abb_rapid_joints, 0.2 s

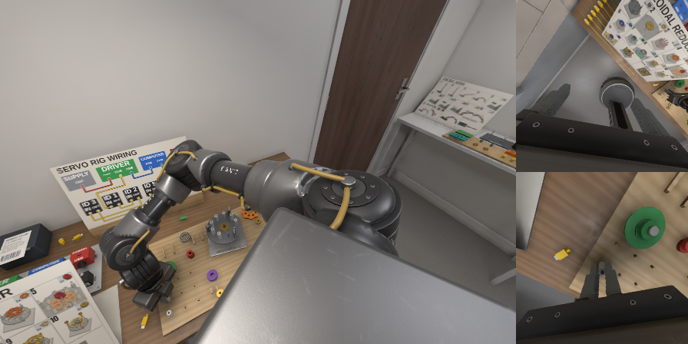R joints 74 15 -112 94 -65 -17 -25, 448 -117 40, 0 0 -100, 23 -97 0, 12. L joints 132 40 -122 96 -84 30 139, 521 359 445, 0 0 -100, 0 -100 0, 110. Torso joints 850. Base. Head -60 42. Camera 92 -72 753, 37 -64 -67, -87 -50 0
T_ROB_R: MoveAbsJ [74.4,14.7,-111.6,94.3,-65.4,-17.2,-24.7], vmax, fine, tool0;
T_ROB_R: g_MoveTo 12.2;
T_ROB_L: MoveAbsJ [131.6,39.8,-122.3,96.3,-83.6,30.2,139.2], vmax, fine, tool0;
T_ROB_L: g_MoveTo 110.0;
Set_torso [850.4];
Set_base [0.0,0.0,0.0];
Set_head [-60.0,41.9];

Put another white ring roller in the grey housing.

T_ROB_R: MoveAbsJ [74.4,14.8,-111.6,94.6,-65.5,-17.2,-24.6], vmax, fine, tool0;
T_ROB_R: g_MoveTo 8.0;
